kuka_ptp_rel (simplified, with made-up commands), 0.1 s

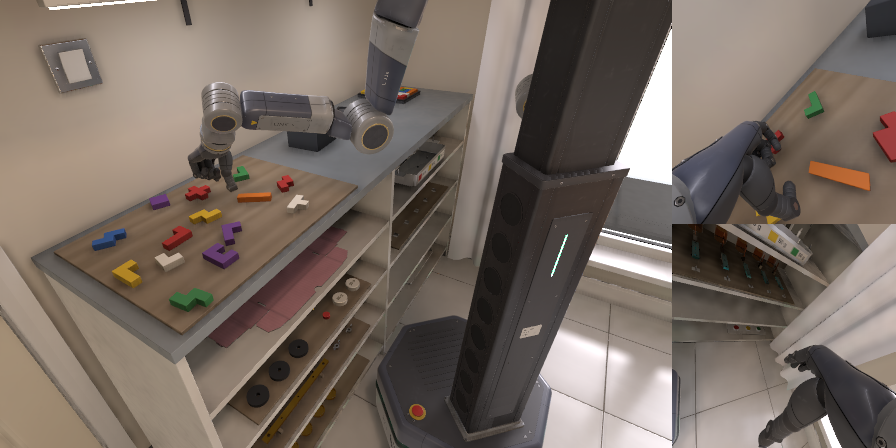R joints -24 18 143 52 25 -59 -136, 220 -331 625, -1 0 -100, 100 1 -1, 96, tips 15 -12 123, 21 106 124, 4 106 125, -13 107 122, -28 104 102. L joints 62 19 36 87 23 -89 -67, 187 605 924, 0 -1 -100, -87 -48 0, 31, tips 15 -15 108, 16 -79 108, 6 -43 74, -10 -40 66, -21 -39 60. Torso joints 716. Base. Camera -620 503 1327, 81 -16 -56, -22 -98 -4

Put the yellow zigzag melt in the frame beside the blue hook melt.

L: PTP_REL {A1 2.71, A2 1.95, A3 0.62, A4 -3.18, A5 -0.61, A6 0.41, A7 -2.30}
